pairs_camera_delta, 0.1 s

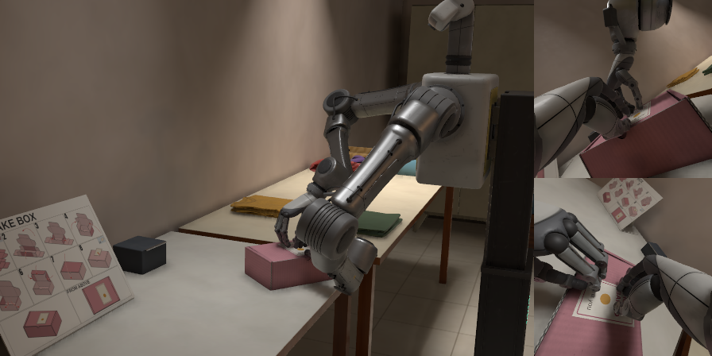R 80 188 1897, -5 98 19, -97 0 -25, 21, tips 16 33 134, 25 70 136, 6 70 135, -11 72 131. L 113 203 1831, -46 50 73, 38 86 -35, 8, tips 17 -43 132, 25 -67 136, 6 -67 135, -11 -67 131. Base. Camera 1429, 2 -98 -19

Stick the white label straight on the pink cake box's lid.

R: position x=+7 y=+7 z=-12 rotation rx=-0.1 ry=+0.1 rz=+0.0 grip=+5 thumb thumb_x=-1 thumb_y=-4 thumb_z=+1 index index_x=+0 index_y=-1 index_z=+0 middle middle_x=+0 middle_y=+1 middle_z=+0 | L: position x=-4 y=+7 z=+2 rotation rx=-0.4 ry=-0.1 rz=+0.2 grip=+43 thumb thumb_x=-7 thumb_y=+42 thumb_z=+4 index index_x=+0 index_y=+1 index_z=-1 middle middle_x=+0 middle_y=+0 middle_z=+0 ring ring_x=+0 ring_y=+0 ring_z=+0 | base forward=+0 left=+0 turn_left=+0.0
